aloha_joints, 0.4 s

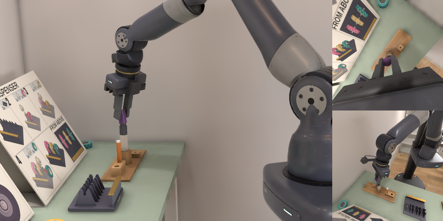R joints 51 47 68 -2 50 7, 429 -471 155, 14 -22 -96, -85 -53 0, 21. Torso joints 535. Camera 614 1040 523, -20 -95 -23, -98 21 -4
[0.897, 0.821, 1.186, -0.033, 0.867, 0.129, 0.19, 0.535]

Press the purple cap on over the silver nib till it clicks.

[0.888, 0.760, 1.352, -0.086, 0.598, 0.180, 0.00, 0.535]
